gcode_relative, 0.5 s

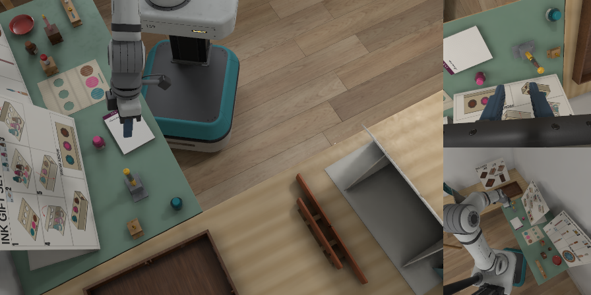R 592 0 236, 31 -14 -94, 87 44 22, 36. Base. Camera 1018 297 1206, -38 -5 -92, -13 99 0

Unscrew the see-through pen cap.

G91 G1 X42.0 Y0.4 Z-19.7 A16.1 B10.3 C-50.6 S35.6
